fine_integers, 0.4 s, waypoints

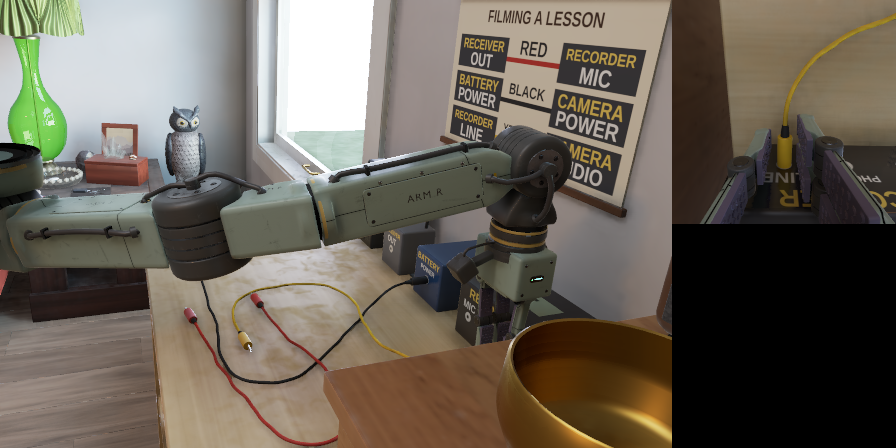R 751 -443 856, 3 -1 -100, 17 99 0, 22. Base. Camera 245 -853 1241, 49 80 -35, 86 -51 5
75125,-44252,85616,2611,30996,-72,2162,0,0,0

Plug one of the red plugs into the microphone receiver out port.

74777,-44115,85987,2402,31015,-63,2166,22,-12,2
